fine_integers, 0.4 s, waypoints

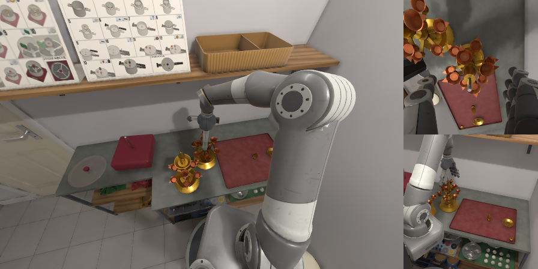R 506 309 280, 1 0 -100, 98 21 1, 152, tips 0 -90 177, 30 91 178, 0 90 179, -30 92 178. Base. Head 18 50. Camera 13 180 908, 61 19 -77, 30 -95 0
50649,30923,27991,19700,24388,176,15230,0,-9006,17678,3034,9142,17781,0,9004,17855,-3034,9157,17777,0,0,0,3080,8806

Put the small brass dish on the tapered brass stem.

51343,28441,27349,19699,24385,179,13285,0,-7824,17627,3034,7571,17828,0,7551,17801,-3034,7535,17831,-17,1,2,3072,8805
